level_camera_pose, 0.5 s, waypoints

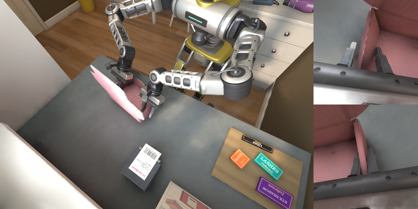R -247 672 482, -40 80 -44, -74 0 67, 9. L -80 674 343, -31 88 -35, -75 0 66, 42. Base. Camera 1459, -4 87 49, 100 5 0
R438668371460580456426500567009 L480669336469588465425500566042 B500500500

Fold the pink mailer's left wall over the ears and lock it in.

R438670370459579454425500566000 L481669334468587463425500566018
